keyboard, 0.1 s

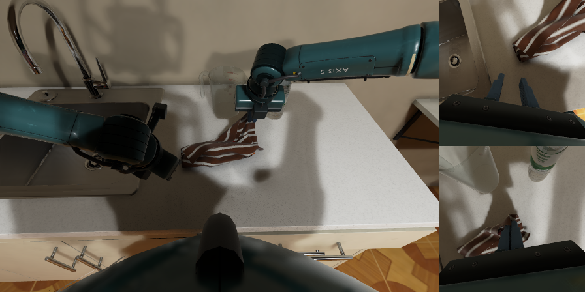R 93 382 453, -1 92 39, 100 1 0, 2. L -137 402 305, 0 88 47, 87 24 -44, 33. Base. Head 0 48. Camera 1403, 0 74 67, 100 0 0

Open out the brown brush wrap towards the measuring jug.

R> r6 s4
